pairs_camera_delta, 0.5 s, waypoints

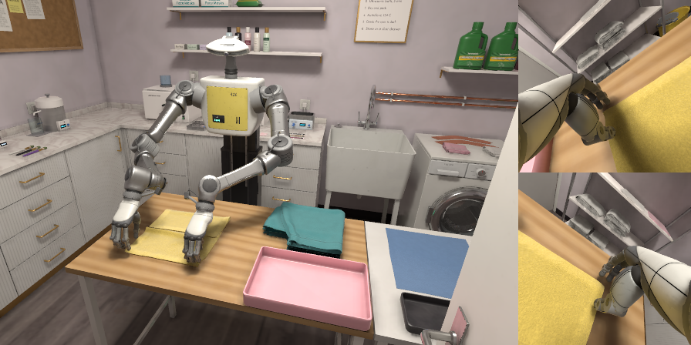R -464 247 1149, -2 92 39, -25 38 -89, 47, tips 13 18 133, 27 83 137, 6 81 135, -11 81 132. L -220 277 1094, -2 92 40, 25 -38 89, 48, tips 13 -18 133, 27 -82 137, 6 -81 136, -11 -81 132. Base. Camera 730, 2 -92 -40

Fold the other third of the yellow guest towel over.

R: position x=+7 y=+1 z=+19 rotation rx=-0.5 ry=-0.1 rz=+0.4 grip=+2 thumb thumb_x=+0 thumb_y=+0 thumb_z=+1 index index_x=-3 index_y=+1 index_z=-1 middle middle_x=+1 middle_y=+3 middle_z=+0 ring ring_x=+0 ring_y=+2 ring_z=+0 | L: position x=+4 y=-1 z=+18 rotation rx=-1.1 ry=+0.3 rz=+0.5 grip=+2 thumb thumb_x=+0 thumb_y=+0 thumb_z=+1 index index_x=-2 index_y=-1 index_z=-2 middle middle_x=+0 middle_y=-2 middle_z=+0 ring ring_x=+0 ring_y=-2 ring_z=+0 | base forward=+0 left=+0 turn_left=+0.0
